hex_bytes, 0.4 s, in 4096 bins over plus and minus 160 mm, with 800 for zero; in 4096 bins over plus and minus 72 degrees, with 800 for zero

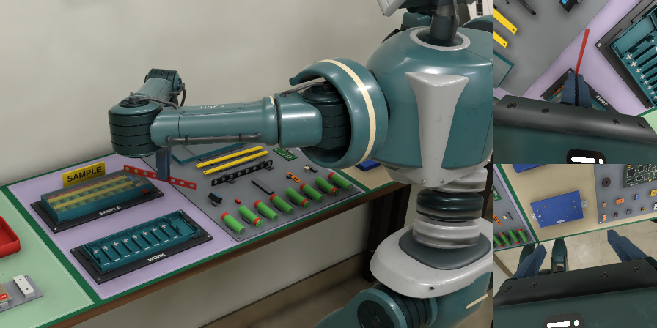R 434 693 1646, 0 100 0, 80 0 60, 110. L -135 871 1394, 0 100 0, -36 0 -93, 3. Base. Camera 934, 2 52 86, 100 -5 0

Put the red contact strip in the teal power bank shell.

8008008008008008000007D7CC78117FF80046FFFF800800800
